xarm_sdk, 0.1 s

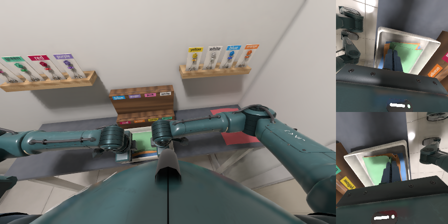R 342 25 36, 21 3 -98, -97 -12 -21, 3. L 321 169 38, 22 1 -98, 97 14 22, 2. Base. Head 0 48. Camera 108 0 544, 67 0 -74, 0 -100 0
right.set_servo_cartesian([341.9, 25.5, 35.6, -168.1, 0.0, -82.9])
right.set_gripper_position(22)
left.set_servo_cartesian([321.2, 169.4, 38.0, 167.5, 0.9, 98.1])
left.set_gripper_position(15)
base.move(0.0, 0.0, 0.0)
head.move(0.0, 47.9)

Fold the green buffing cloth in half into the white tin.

right.set_servo_cartesian([341.4, 25.5, 35.6, -168.0, 0.0, -82.9])
right.set_gripper_position(0)
left.set_servo_cartesian([319.7, 168.8, 38.0, 167.6, 0.6, 98.3])
left.set_gripper_position(0)
base.move(-0.1, -0.1, 0.0)
head.move(0.0, 47.7)
